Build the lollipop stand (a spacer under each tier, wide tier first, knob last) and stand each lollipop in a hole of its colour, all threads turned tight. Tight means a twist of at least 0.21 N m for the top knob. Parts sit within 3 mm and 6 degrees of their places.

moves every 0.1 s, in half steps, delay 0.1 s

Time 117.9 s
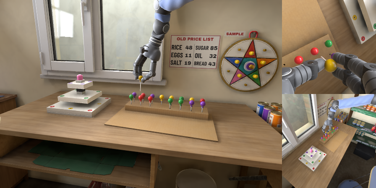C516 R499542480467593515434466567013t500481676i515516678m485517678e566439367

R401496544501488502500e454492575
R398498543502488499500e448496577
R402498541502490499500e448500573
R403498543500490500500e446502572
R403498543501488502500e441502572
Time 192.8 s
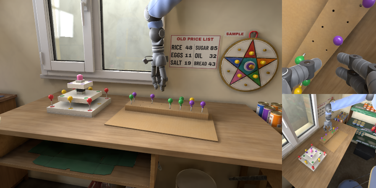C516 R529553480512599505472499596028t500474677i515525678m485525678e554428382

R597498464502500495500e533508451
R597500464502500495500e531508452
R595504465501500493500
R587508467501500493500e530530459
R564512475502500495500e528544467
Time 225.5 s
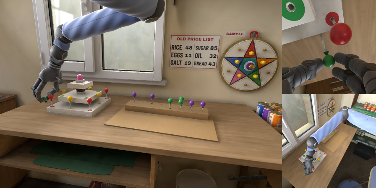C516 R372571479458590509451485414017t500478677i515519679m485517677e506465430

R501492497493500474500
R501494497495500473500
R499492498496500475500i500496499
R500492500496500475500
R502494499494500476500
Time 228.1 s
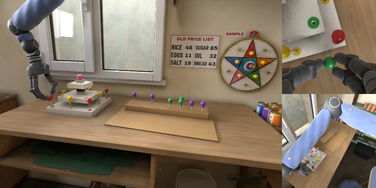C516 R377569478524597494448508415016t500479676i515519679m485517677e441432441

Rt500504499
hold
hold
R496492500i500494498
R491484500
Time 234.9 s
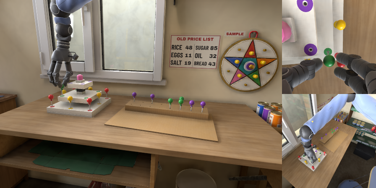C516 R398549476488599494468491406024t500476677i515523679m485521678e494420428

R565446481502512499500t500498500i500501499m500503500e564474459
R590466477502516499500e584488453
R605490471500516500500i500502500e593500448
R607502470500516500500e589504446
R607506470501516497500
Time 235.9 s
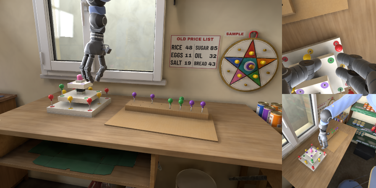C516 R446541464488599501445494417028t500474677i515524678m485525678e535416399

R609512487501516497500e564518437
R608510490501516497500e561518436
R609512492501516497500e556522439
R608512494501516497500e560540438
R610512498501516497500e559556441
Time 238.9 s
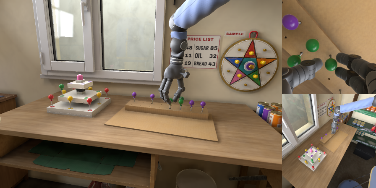C516 R539566465495600508413500450022t500477677i515522678m485522678e571444359

Rt500505500i500495500m500496500
Rm500496500
Rt500502499i500499500m500499500
Rt500506497i500496498m500496498
R497494499t500509496i500494497m500494497
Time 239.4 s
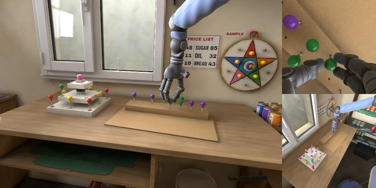C516 R539566465495600508413500450015t500481677i515518678m485519678e571444359

R497474499t500509496i500493497
R495450498t500509497i500493498m500493498
R487432500500502500500i500493498e496474497
R472430506t500509497e490470510
R440440519500504500500e480472531
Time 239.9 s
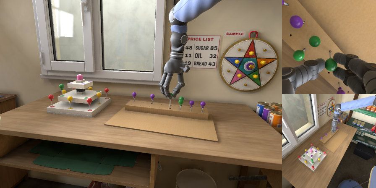C516 R538558465495600508413500451013t500482676i515518678m485519678e571441358

R411454529500506500500
R396462535500506500500
R391468533498506501500e462482565
R391472533498506501500e459482567
R391472533500506500500e456484566
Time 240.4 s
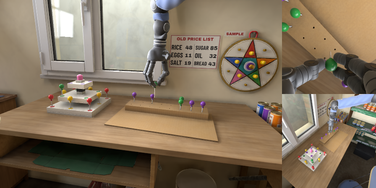C516 R517546472495600508411500455013t500482676i515518678m485519678e563434370

R393474532500508500500e455488565
R393474532500508500500e452490567
R392474535501506502500e447488567
R392476535501506502500e444488566
R391474533500506500500e440488566
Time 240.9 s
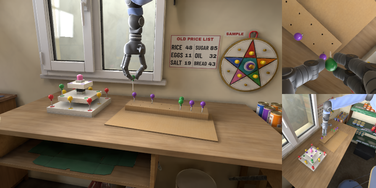C516 R488540482496600508408500461013t500482676i515518678m485519678e550428388

R393476532500506500500e437490565
R391476533501506502500e435492562
R391474533501506502500e433494561
R393474532500506500500e426488560
R391474533500506500500e414464555
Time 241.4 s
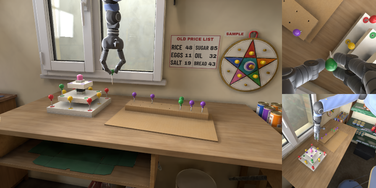C516 R460534492496600509406499466013t500482676i515518678m485519678e532424405

R392474535501506502500e409460551
R391474533503506501500
R393480532502508499500
R393490532500508500500
R392506535501506502500e409512551
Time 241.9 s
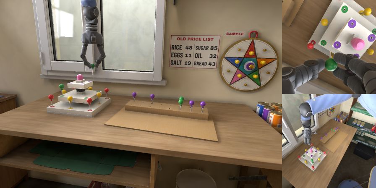C516 R431528501497600509404500472013t500482676i515518678m485519678e508417419

R399524531501506502500
R415550523502506499500
R437572518502506499500
R466572509
R488554502501502502500
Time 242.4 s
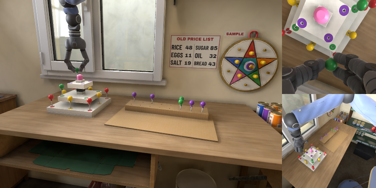C516 R407538509498600509402500478013t500482676i515518678m485519678e487424431

R499526498
R498506496
R496498497502500499500
R496498497
hold
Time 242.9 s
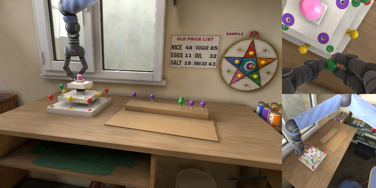C516 R406546510497600509402499479013t500482676i515518678m485519678e486429433

R500500496
R502502495
R501502493
R499502494
R497504495
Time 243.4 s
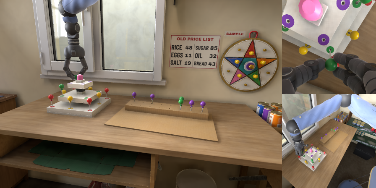C516 R406546509498600509402500479013t500482676i515518678m485519678e487430433

R498508496e495504503
R498510496
R496508497
R498508496
R499508498
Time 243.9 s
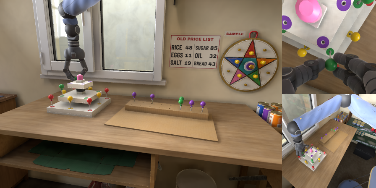C516 R406549508498600509402500479013t500482676i515518678m485519678e487430433

R499508498
R497508499
R496508497
R496508497
hold
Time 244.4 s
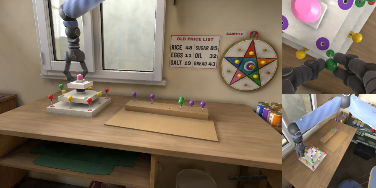C516 R406552508498600509402500479013t500482676i515518678m485519678e487432434

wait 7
Rt500506498i500494498m500495498
Rt500502500i500498500m500498500
Rt500499500i500501500m500501500
Rt500498500i500503500m500503500
Rt500497500i500504500m500504500
Rt500497500
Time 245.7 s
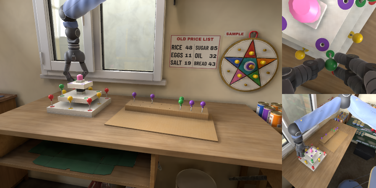C516 R406553508498600509402500479017t500480677i515520678m485521678e487433434

Ri500502500
Rt500498500m500499500
R499490498t500498500m500499500
R497470499
R501448497
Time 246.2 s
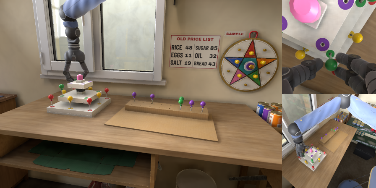C516 R406552509498600509402500479023t500477677i515522678m485522678e487433434

R516428492m500501500
R535422486497500499500t500498500i500503500m500503500
R567438478497498499500e551464468
R592464469497498499500t500498500i500502500m500502500e572476461
R604486465497498499500e584490458
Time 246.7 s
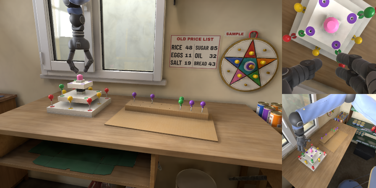C516 R417536505498600509402500478027t500475677i515524678m485524678e495423428

R606498464e581498457
R604506465497498499500
R603510463497498499500
R603512463496498497500
R605514462496498497500e569506452
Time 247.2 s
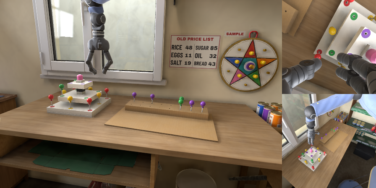C516 R446537496498600507403499477028t500474677i515524678m485525678e518422415

R604514465497498499500e567508451
R604514465497498499500e566512449
R606514464497498499500e563514448
R605514462497498499500e560516447
R603512463497498499500e556514448
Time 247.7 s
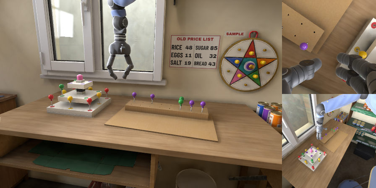C516 R475541486498600505403499475028t500474677i515524678m485525678e537424400

R604512465496498497500e553514447
R604512465e550516446
R606514464499498498500e548516445
R606514464499498498500e546518446
R605512462496498497500e541514449
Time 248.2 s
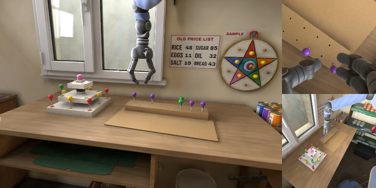C516 R504546477498600503404499473028t500474677i515524678m485525678e552427384

R603514463e537516451
R604514465499498498500e535518452
R604514465499496498500e534520453
R603516463e529520457
R601520464496498497500e525520462
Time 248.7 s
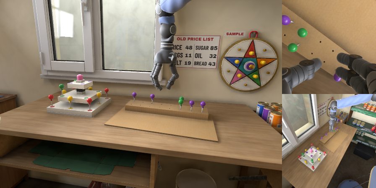C516 R532550468499600501405499470028t500474677i515524678m485525678e563430369

R594522468e520518469
R568524475e515522481
R541520483e509518491
R516510492
R503500496
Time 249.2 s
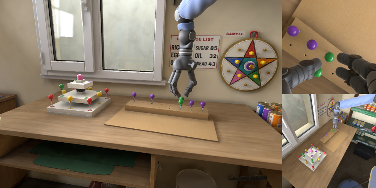C516 R552557461499600499405499470028t500474677i515524678m485525678e568435361

R497496499
hold
R497502499
R496518497
R496532497
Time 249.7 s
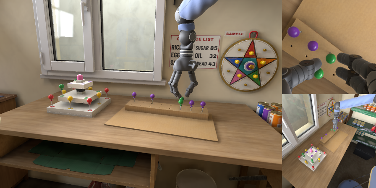C516 R552558461500600499405499470028t500474677i515524678m485525678e568435360

R497536499e503534510
R497532499e507546505
R498518496
hold
hold
